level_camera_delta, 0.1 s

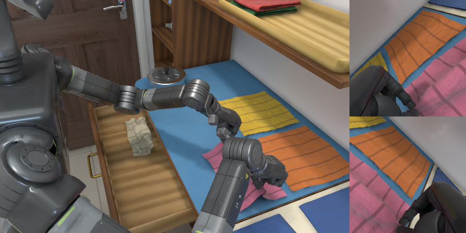R 231 638 505, 3 100 1, 89 -3 46, 0, tips 16 34 125, 18 48 125, 6 45 63, -10 43 56, -22 41 51. L 163 638 697, 3 100 0, -98 3 -21, 0, tips 16 -34 124, 17 -49 125, 7 -45 63, -11 -43 56, -22 -42 51. Base. Camera 1470, -2 61 79, 100 3 0

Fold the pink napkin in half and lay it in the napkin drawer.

R498478499500500500500t500512496i501490496m500500501r500500500l501500500 L498479499500500500500t500491497i501507497m500500501r500500500l500500500 B500500500
